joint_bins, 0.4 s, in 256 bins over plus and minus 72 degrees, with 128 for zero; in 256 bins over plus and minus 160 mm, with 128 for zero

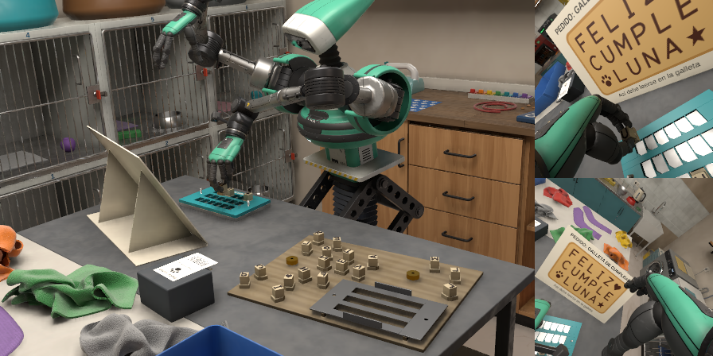R joints 127 38 -68 94 -96 107 -127, 479 -131 425, 0 0 -100, 100 0 0, 96, tips 15 -12 123, 21 106 124, 4 106 125, -13 107 122, -28 104 102. L joints 118 22 -108 115 67 -86 112, 458 5 91, -1 1 -100, -96 -29 1, 15, tips 15 -32 124, 24 -62 125, 6 -62 125, -10 -41 57, -21 -40 52. Torso joints 224. Base. Camera 1272 1498 667, -52 -80 -32, -83 56 -6

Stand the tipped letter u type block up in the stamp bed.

128 128 128 128 128 128 128 255 128 128 128 128 128 128 128 128 128 128 128 128 128 128 128 123 103 131 114 129 126 135 0 128 128 128 128 128 128 128 128 128 128 127 128 128 128 128 128 128 128 128
